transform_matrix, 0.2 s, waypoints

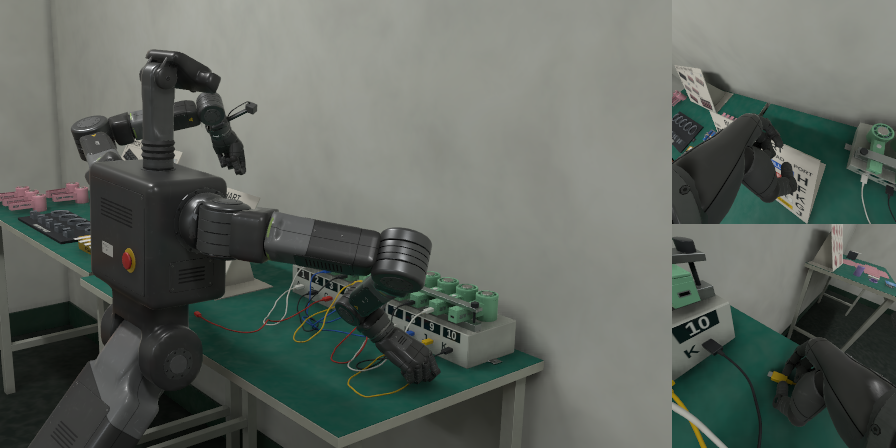R 438 -324 3, 40 9 -91, 23 -97 1, 2, tips 18 34 106, 18 57 108, 7 44 64, -10 41 57, -22 41 52. L 473 427 321, 14 -26 -96, -65 -75 10, 13, tips 17 -27 107, 17 -67 108, 7 -43 74, -10 -40 66, -22 -40 59. Base. Camera -777 -1542 776, 61 76 -25, 78 -62 1
right matrix: 0.888 0.230 0.397 0.438 0.213 -0.973 0.088 -0.324 0.407 0.007 -0.914 0.003; gripper: 0.002; thumb: 0.018 0.034 0.106; index: 0.018 0.057 0.108; middle: 0.007 0.044 0.064; ring: -0.010 0.041 0.057; little: -0.022 0.041 0.052
left matrix: 0.745 -0.651 0.145 0.473 -0.607 -0.752 -0.258 0.427 0.277 0.104 -0.955 0.321; gripper: 0.013; thumb: 0.017 -0.027 0.107; index: 0.017 -0.067 0.108; middle: 0.007 -0.043 0.074; ring: -0.010 -0.040 0.066; little: -0.022 -0.040 0.059
base: 0.000 0.000 0.000

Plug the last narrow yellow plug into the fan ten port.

right matrix: 0.889 0.223 0.401 0.438 0.205 -0.975 0.087 -0.324 0.410 0.005 -0.912 0.036; gripper: 0.000; thumb: 0.018 0.036 0.105; index: 0.019 0.053 0.106; middle: 0.007 0.045 0.065; ring: -0.010 0.042 0.058; little: -0.021 0.041 0.052
left matrix: 0.751 -0.642 0.152 0.473 -0.599 -0.760 -0.254 0.427 0.279 0.099 -0.955 0.321; thumb: 0.016 -0.027 0.106; little: -0.021 -0.040 0.059
base: 0.000 0.000 0.001
